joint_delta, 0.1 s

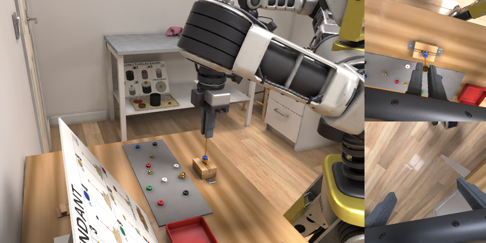R joints 1 107 14 124 112 -93 37, 308 -348 207, 0 0 -100, 0 100 0, 110. L joints 116 24 -110 116 107 -73 123, 347 55 127, 0 1 -100, -61 79 1, 11. Torso joints 410. Base. Camera 230 778 506, 22 -87 -44, -96 -26 4

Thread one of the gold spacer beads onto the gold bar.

R499500500500500500500500 L479495484503472518510489 B500500500
